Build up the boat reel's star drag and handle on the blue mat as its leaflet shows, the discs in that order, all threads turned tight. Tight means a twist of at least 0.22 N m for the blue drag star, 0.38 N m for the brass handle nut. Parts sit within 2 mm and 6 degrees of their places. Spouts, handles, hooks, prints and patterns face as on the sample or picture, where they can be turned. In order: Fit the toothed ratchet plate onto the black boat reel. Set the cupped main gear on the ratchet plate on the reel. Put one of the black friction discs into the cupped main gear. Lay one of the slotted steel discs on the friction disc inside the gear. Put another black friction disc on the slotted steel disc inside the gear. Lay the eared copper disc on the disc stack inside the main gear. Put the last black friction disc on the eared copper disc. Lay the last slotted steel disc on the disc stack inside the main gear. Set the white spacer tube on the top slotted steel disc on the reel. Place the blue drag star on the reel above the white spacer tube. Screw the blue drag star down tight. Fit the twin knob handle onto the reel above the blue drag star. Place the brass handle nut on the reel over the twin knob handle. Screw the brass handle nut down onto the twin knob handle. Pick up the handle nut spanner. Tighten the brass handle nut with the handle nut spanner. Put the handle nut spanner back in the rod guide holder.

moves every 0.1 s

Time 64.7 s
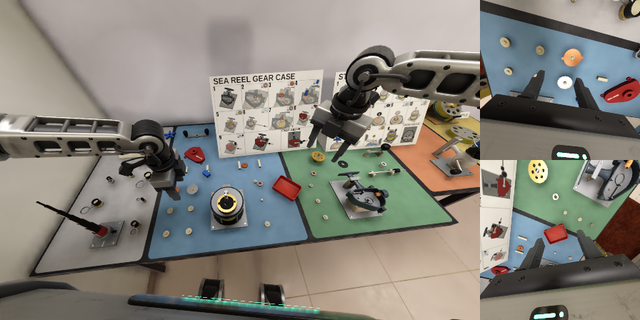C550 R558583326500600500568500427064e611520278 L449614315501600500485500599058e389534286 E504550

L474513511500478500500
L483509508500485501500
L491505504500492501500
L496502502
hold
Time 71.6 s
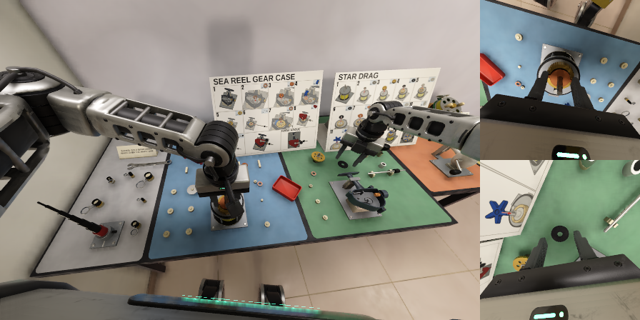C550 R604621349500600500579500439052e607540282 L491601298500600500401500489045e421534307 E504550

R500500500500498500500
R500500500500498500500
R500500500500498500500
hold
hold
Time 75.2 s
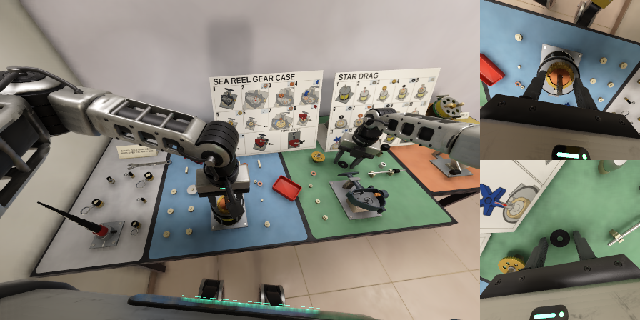C550 R604626349500600500589500455037e605543282 L491601298500600500401500489055e421534308 E504550

R500501500500500500460 L500500500500500500500
R500501500500500500490
R500497500500500500490 L499496501
R499490500500500500490 L499489501
R494480497 L492482507
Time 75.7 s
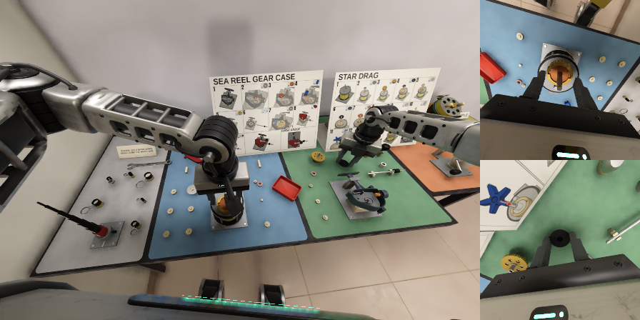C550 R604624349500600500589500455036e606542282 L491599298500600500401500489055e420533307 E504550

R485471493e512479493 L482477515
R474468488 L472478524
R465471484 L465484530
R460477481 L462489534
R457482480 L461491535
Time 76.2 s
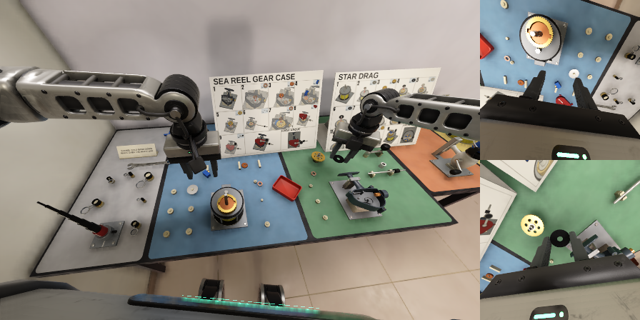C550 R586608341500600501589500455036e612532277 L473589313500600500401500489055e405527300 E504550

R455485479 L460492534
R455485479 L460492534e479495483
R455485479 L462492533e483494485
R455486479e493493508 L464492531
R455486479e489491511 L470494526
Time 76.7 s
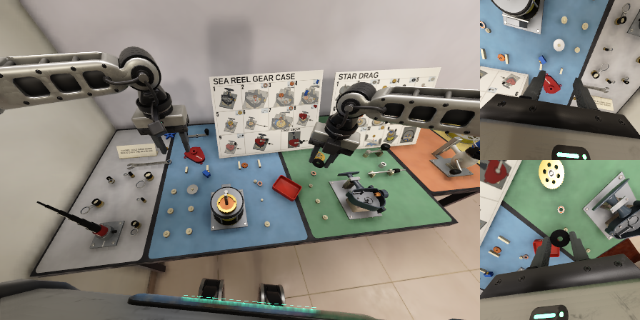C550 R564601330500600500589500455036e611528279 L454585330500600499401500489055e393524291 E504550

R455486480 L480496518
R455487479 L489498510
R455485480
R455486479
R455486479 L500501500
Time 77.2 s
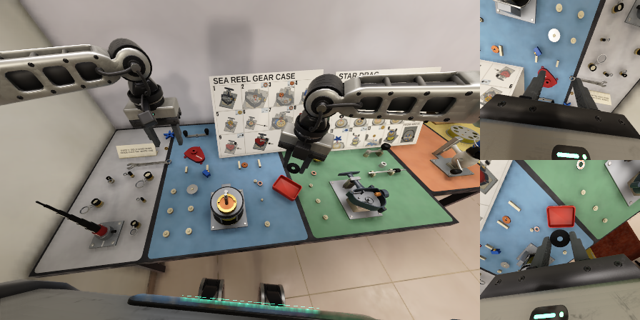C550 R536591318500600500589500455036e602523287 L448583335500600500401500489055e392524290 E504550

R455485479
R455485479e470489518
R455486479
R455486480
R455487479
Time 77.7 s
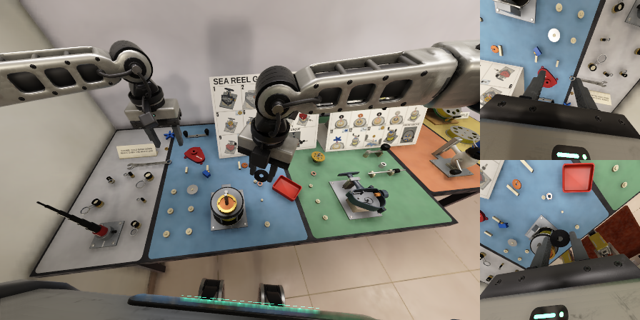C550 R512584307500600500589500455036e584519297 L448583335500600500401500489055e392524290 E504550

R454489479
R457497480
R461507482
R472514487
R486516494
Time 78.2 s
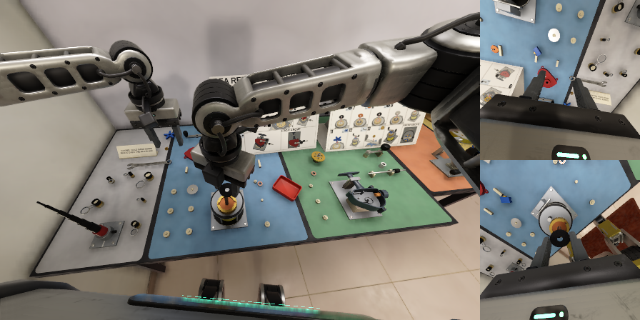C550 R492586297501600500589500455036e564519302 L448583335500600500401500489055e392524290 E504550

R496513498
hold
R500501500
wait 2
R500501500
R500502500
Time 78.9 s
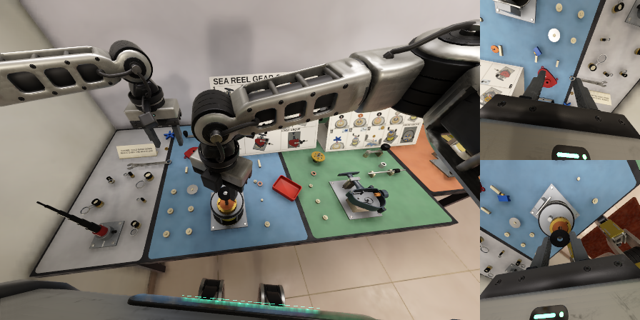C550 R491588297500600500589500455036e562521303 L448583335500600500401500489055e392524290 E504550

R500503500
R500505500
R500506500
R500505500
R500505500
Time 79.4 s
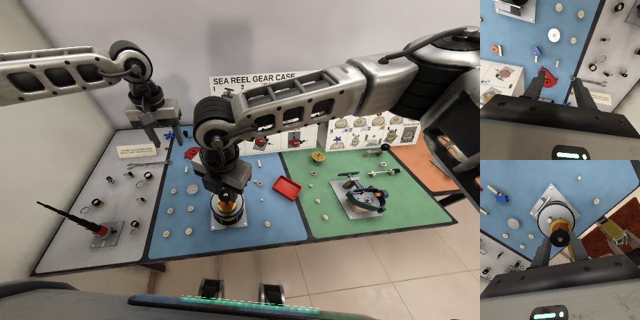C550 R491591297500600500589500455036e562522303 L448583335500600500401500489055e392524290 E504550

R500505500
R500505500
R500506500
R500506500
R500505500
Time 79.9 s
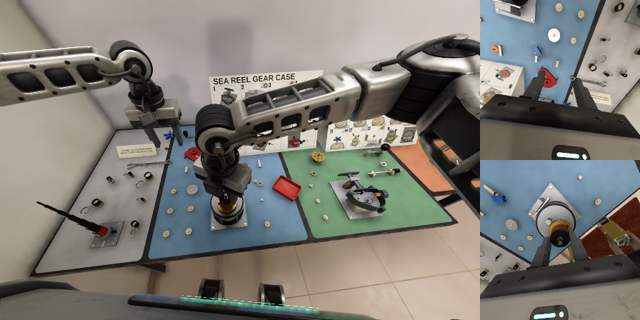C550 R491594297500600500589500455036e562524303 L448583335500600500401500489055e392524290 E504550

R500505500e499499500
R500505500
R500505500
R500506500
R500506500
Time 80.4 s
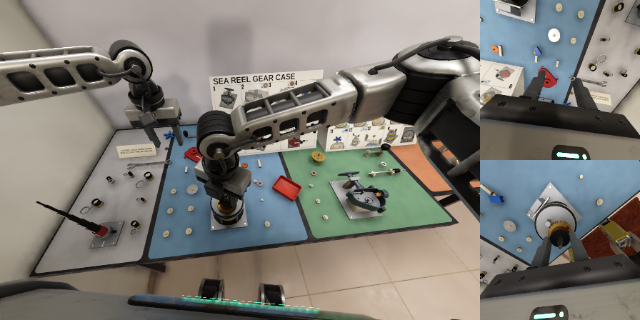C550 R491596297500600500589500455036e561524303 L448583335500600500401500489055e392524290 E504550

R500505500
R499505500
R500505500
R500505500
R500506500
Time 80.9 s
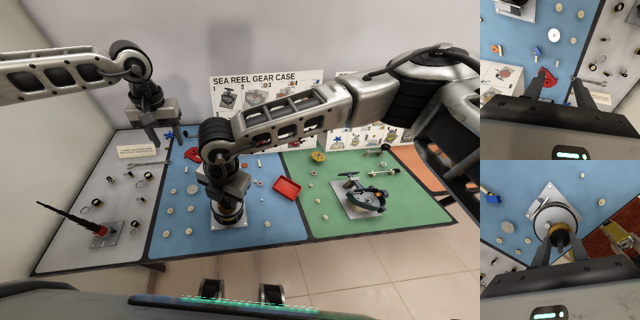C550 R491600297500600500589500455036e561526303 L448583335500600500401500489055e392524290 E504550

hold
R500502500
hold
hold
hold
R500500500500500500510 L500500500500500500497
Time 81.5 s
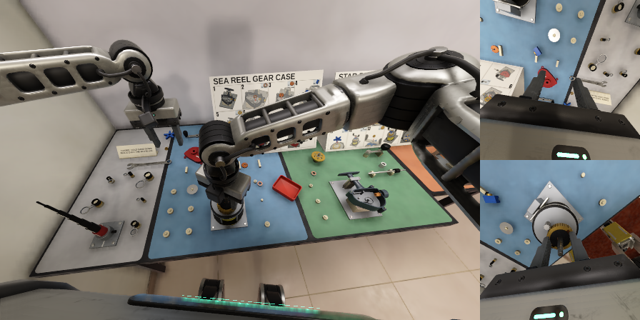C550 R491601297500600500589500455036e561527303 L448583335500600500401500489055e392524290 E504550

hold
hold
hold
R501496500500501500500 L501503498
R502490501 L503509496
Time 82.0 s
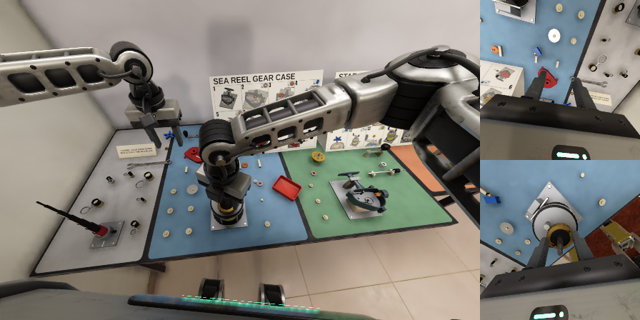C550 R492600297500600500589500454046e561526303 L449584334500600500401500489052e392524290 E504550

R508485505500504500500 L506520492
R517481512500509500500 L510531487
R525481518500513500500 L512539483
R530486521499516500500 L513544480
R532490522499517500500 L513544480
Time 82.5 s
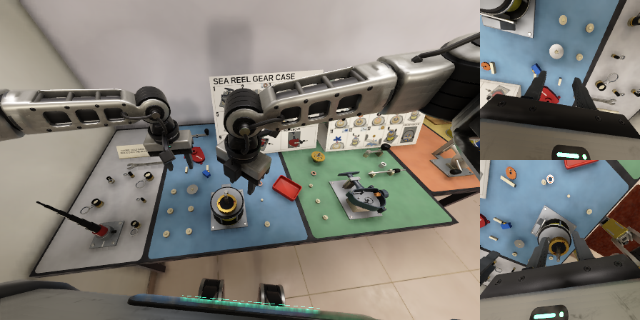C550 R504591306500600500577500436046e572521301 L454604326500600500401500489052e393531291 E504550

R533493523500517500500 L513542482
R533494523501517500500 L511534485
R533495523500517500500 L507524489
R532495522500517499500 L504513494
R532495522500517499500
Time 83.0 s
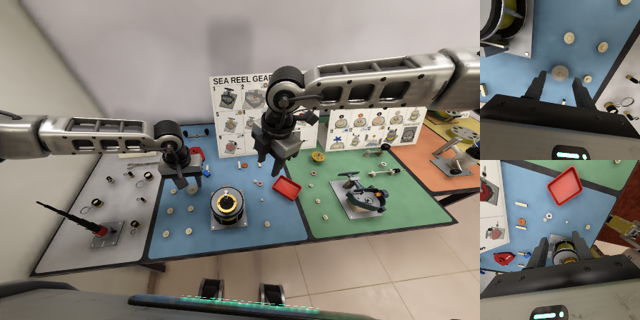C550 R521588318500600500552500415046e588520296 L459618320500600500401500489052e396539293 E504550

R533495523500517500500 L500501500
R533495523500517500500
R532494523500517500500e515494490
R532494523500517500500e513495491
R531494522500516499500
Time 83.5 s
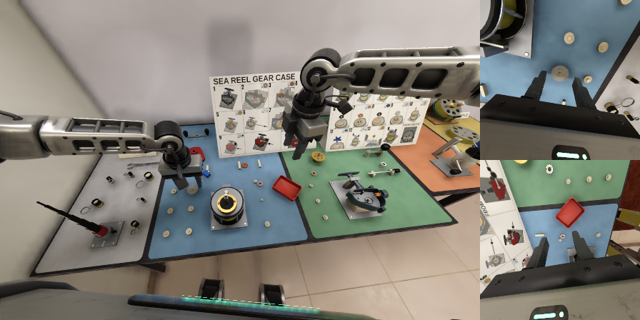C550 R540585331500600500522500402046e597519290 L459618320500600500401500489052e396539293 E504550

R529495520500515499500
R523496516500512500500
R516498511501508500500
R509499506501505500500
hold
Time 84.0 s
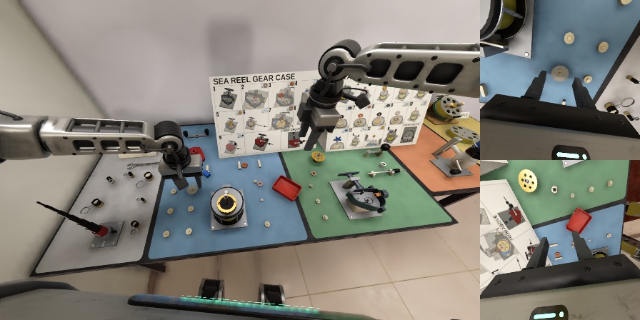C550 R549583337500600500505500400046e601519287 L459618320500600500401500489052e396539293 E504550

hold
hold
hold
L500504500
L500508500
L499510500
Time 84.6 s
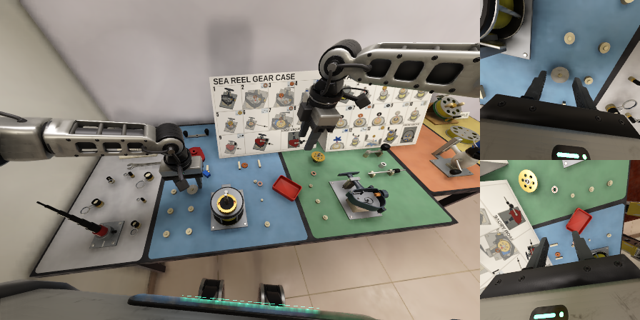C550 R549583337500600500505500400046e601519287 L459620320500600500401500489052e397540293 E504550

L499510501
L500510501
L500508500e502500502
L500504500
hold
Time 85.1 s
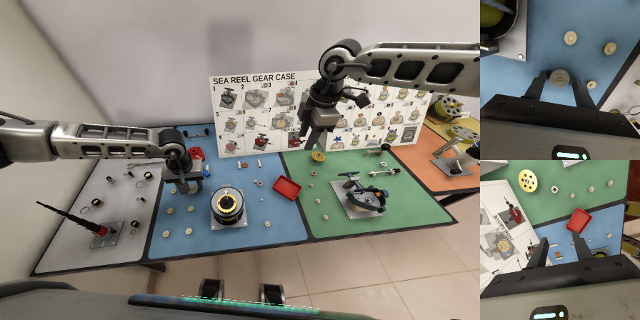C550 R549583337500600500505500400046e601519287 L458624320500600500401500489052e398541293 E504550

hold
R500500500500500500487 L500500500500500500460
L500500500500500500460
L500500500500500500460
L500500500500500500490
R501500500 L500499500500500500490
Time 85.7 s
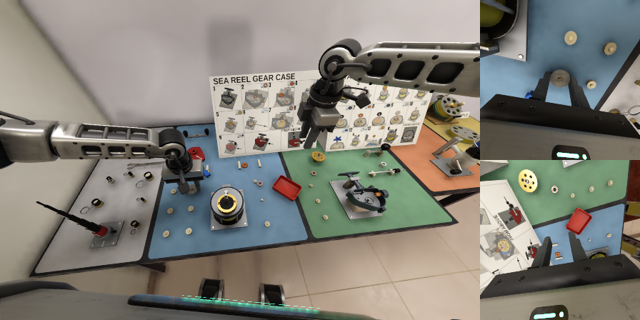C550 R549583337500600500505500400033e601519287 L458624320500600500401500489036e398541293 E504550

R506502501500502500500 L501494499500500500490
R512504502500505501500 L502486499500501500500
R522508502500510502500 L505475497500503500500
R530511503500514502500 L509465493500505500500
R536513504500516503500 L515461489500508500500
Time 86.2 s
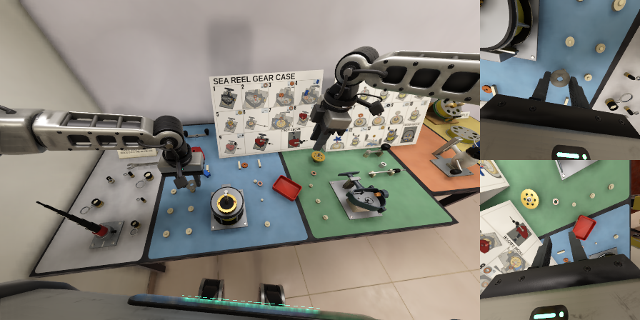C550 R558586338498600500491500400033e606521283 L461613319500600500400500493036e397537293 E504550

R539513505500517503500 L520460486500511500500
R541514505501517503500 L524461483500513500500
R540514504501517503500e515505483 L527463481499515500500e517483513
R540514504501518503500e513504484 L529467480499516500500e520482516
R540514505502518503500 L530470479500516500500
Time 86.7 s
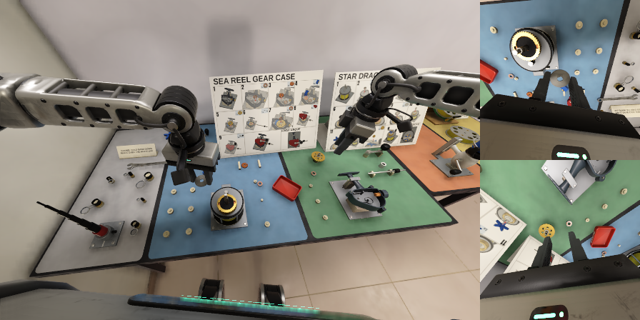C550 R582595341491600504456500410033e614525274 L476591308500600500402500522036e403528299 E504550

R540514504502517503500 L530475478500517500500
R540513504502517502500 L531480479500517500500
R539514505502518502500 L528491481500515500500
R539514505502518502500 L524503483499513500500
R540514505502517502500 L515511490499508500500
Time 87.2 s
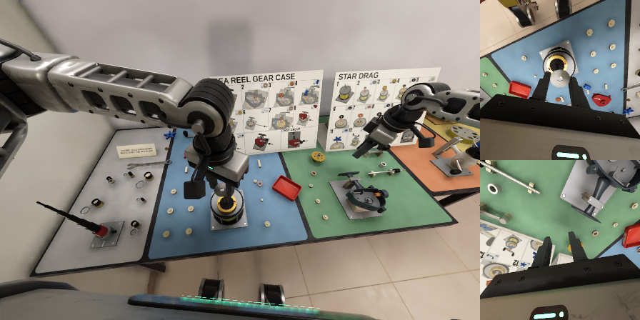C550 R602602343489599510431500428033e619529268 L490585298500600500412500547036e418524307 E504550

R540513505503517502500 L506513496500503500500
R539513505503517502500 L501508499
R539514504503518502500 L500503500
R540514504503518501500
R540514505503517501500 L500500500
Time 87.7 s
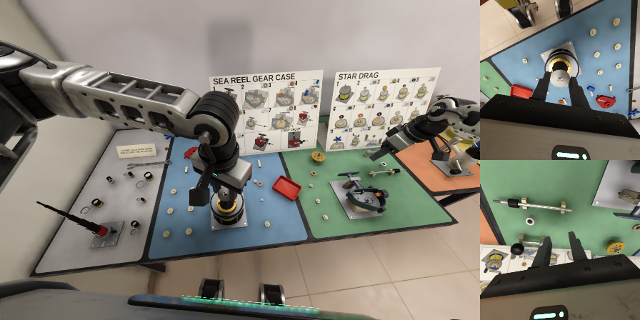C550 R626610345491598519409500458033e620534267 L491589297500600500413500549036e420526308 E504550

R537513505503516501500
R533512504503515500500
R524508503502511500500
R516505501502507500500
R507502501501503500500
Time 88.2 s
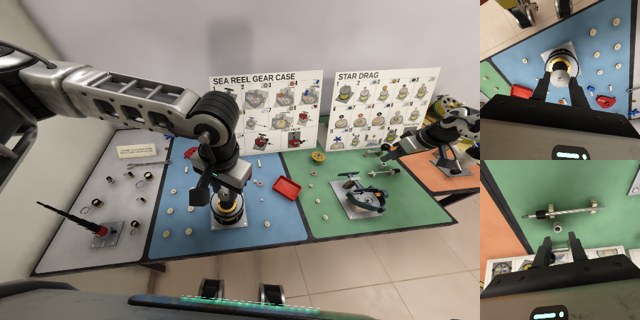C550 R639615347494597525403500477033e617539269 L491589297500600500413500549036e420526307 E504550

R503501500
hold
hold
hold
R500502500 L500501501500498500500
R500504500 L500503502500496500500
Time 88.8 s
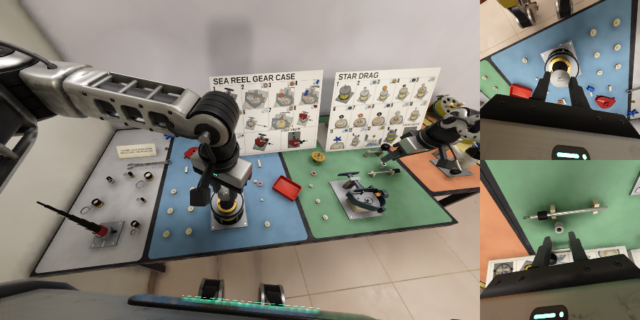C550 R640615347494597525403500478033e617540270 L491589297500600500412500548036e420526308 E504550

R500506500 L500504501
R500506500 L500505500
R500506500 L500505500
R500505500 L500505500
R500505500 L500505500
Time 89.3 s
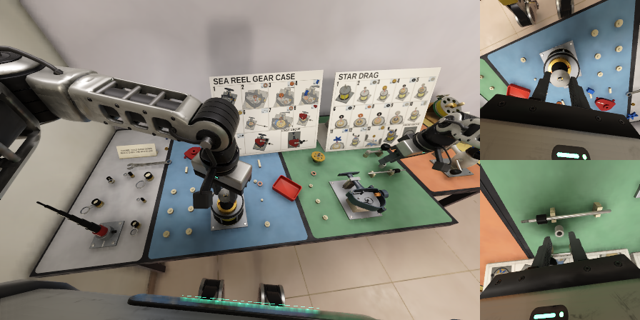C550 R640619347494597525403500477033e616541271 L491592297500600500411500546036e421528308 E504550

R500506500 L500506500
R500506500 L501506500
R500506500 L501505500
R500505500 L500505500
R500505501 L500506500
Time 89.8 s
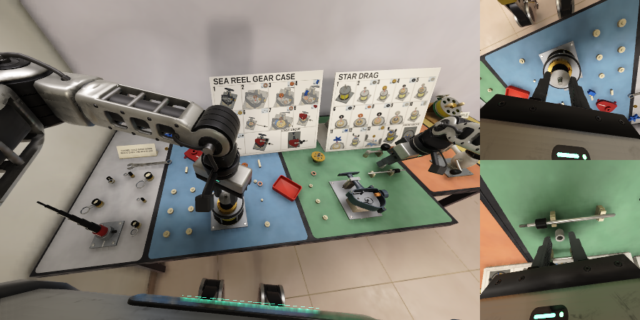C550 R640622347494597525403500478033e615543272 L491595297500600500411500546036e421530308 E504550

R499505501 L500506500
R500505500 L500505500
L500505500
R500501500 L500505500
L500505500
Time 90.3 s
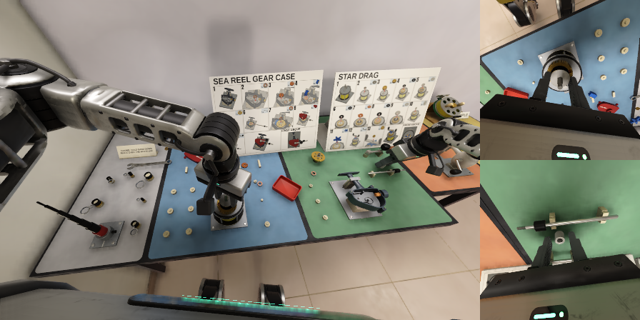C550 R640623347494597525403500477033e614545273 L491598297500600500411500546035e421531308 E504550

L500505500
L500505500
L500505500
L500505500
L500505500
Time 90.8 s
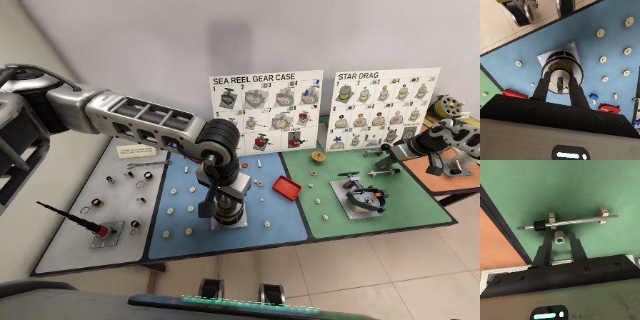C550 R640623347494597525403500477033e614545273 L491600297500600500411500546035e421533308 E504550

hold
L500501501
hold
hold
R500501500500500500466 L500500500500500500534
hold
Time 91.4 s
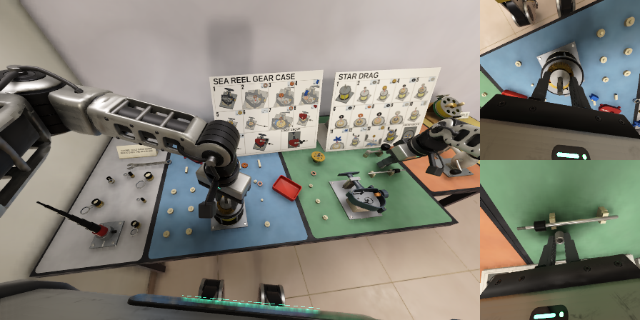C550 R640623347494597525403500477017e614545273 L491601297500600500411500546053e421533308 E504550

hold
hold
R499496500 L500497501500501500500
R498489499500499500500 L500490501500505500500
R493480496500497500500 L500484503500512500500e499486501
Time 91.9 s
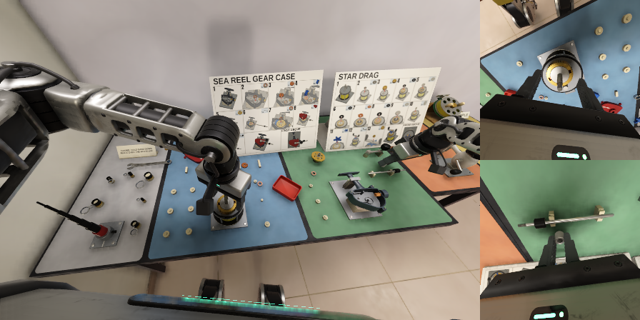C550 R639620346494597525403500476016e615543271 L491598298500600500414500551069e421532308 E504550

R482471492500493500500e518475479 L500482505500521500500
R472468486500488500500e519471474 L500483506500528500500
R463471481500484501500 L500485507500531500500
R458478479499482501500 L500487508500533500500
R457481479499481500500 L500488508500533500500
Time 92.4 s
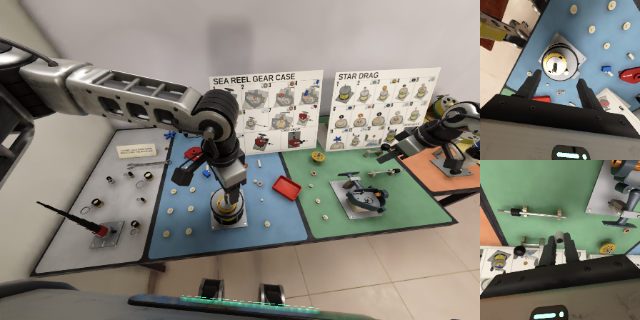C550 R621605338488597523412500452016e624532257 L491590302500600500454500589069e420525307 E504550

R457483479500481500500 L500489507500533500500
R456483479500481501500 L500489507500533500500
R456483479499481501500 L500489508500533500500
R457484480499481501500 L500489508500533500500
R457484480500482500500 L500489508500533500500
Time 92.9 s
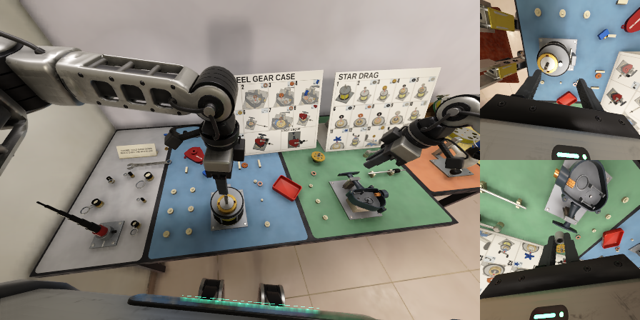C550 R598596326481597517435500424016e627529249 L491583306500600500514500599069e420523307 E504550

R457484479500482500500 L500490507500533500500
R457484479499481501500 L500490507500533500500
R457484479499481501500 L500489508500533500500
R457484479500482500500e498493507 L500490508500532500500e501498500
R457484479500482500500 L500491507500530500500e502496500
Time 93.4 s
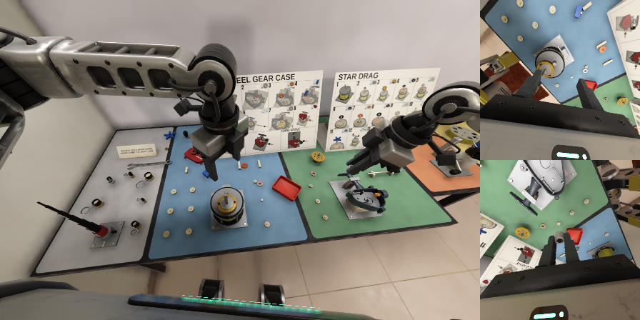C550 R574588315476597510465501406016e627527249 L492578310500600500569500572069e419522307 E504550

R458484480500482501500 L500493505500525500500e502496500
R461486481499483501500 L500495504500518500500e502498500
R468488485499486500500 L500497503500510500500e501499500
R478491489500490500500 L500499501500504500500
R488495494500495501500
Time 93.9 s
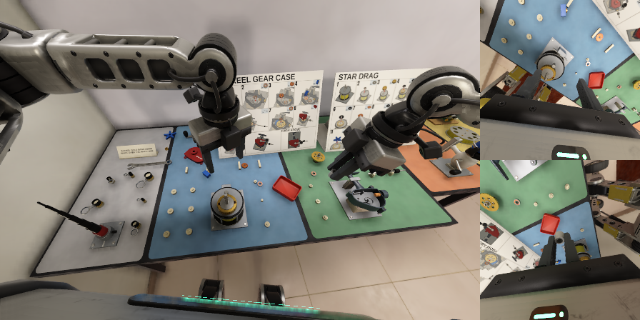C550 R557581306475597503490500401016e625524256 L492576311500600500584500554069e420520307 E504550

R495498498
R499500500
R500500500500500500500
hold
B496500496
B485500486
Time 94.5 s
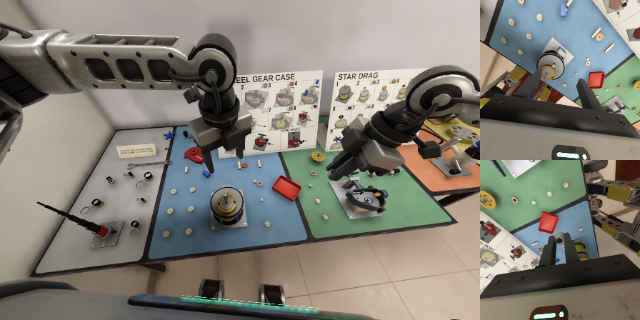C550 R556581306474597502490500400016e625524256 L492576311500600500584500554069e420520307 E504550

B470501473
B457502461
R501499498 L501499498 B448502452
R501500499 B444502448
B444502448
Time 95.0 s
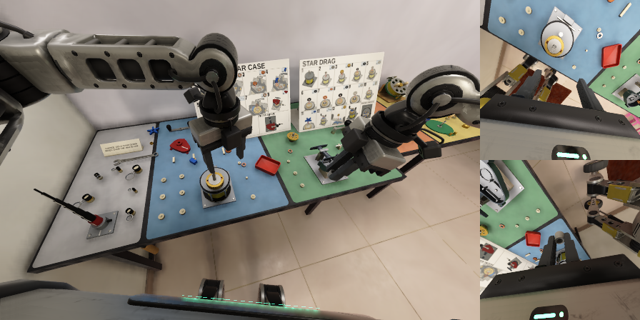C550 R557581306474597502490500400016e625524257 L492576311500600500584500554069e420520307 E504550

B450502453
B460502463
B474501476
R499501502 B489501490
R499501503 L499501502 B499500505
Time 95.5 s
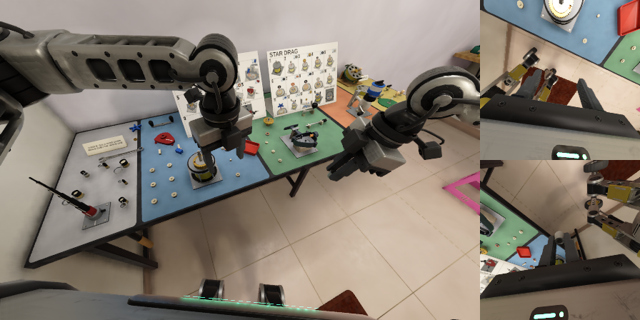C550 R557581306474596503490500400016e625524257 L492576312500600500584500554069e420520308 E504550

B502500521
B501500536
R499499499 L499499499 B500500549
B500500559
R499500501 L499500500 B499500566
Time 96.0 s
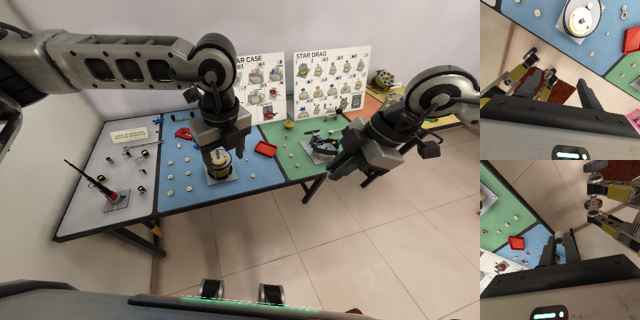C550 R556581306474597502490500400016e624524257 L491576311500600500584500554069e419520307 E504550

B499500569
B500500569
B500500565
B500500557
B500500546
